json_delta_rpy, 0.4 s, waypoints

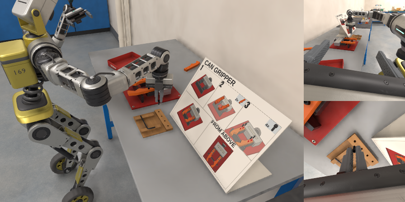R 418 -451 83, 0 0 -100, 80 -60 0, 8. L 316 222 273, 8 -99 -7, -96 -6 -26, 110. Base. Camera -14 -1098 657, 42 68 -60, 85 -52 0

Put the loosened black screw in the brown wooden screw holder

{"right": {"position": {"x": -1.1, "y": -2.1, "z": -17.5}, "rotation": {"roll": -0.2, "pitch": -0.4, "yaw": -4.0}, "grip": 0.05}, "base": {"forward": -0.1, "left": 0.0, "turn_left": 0.0}}
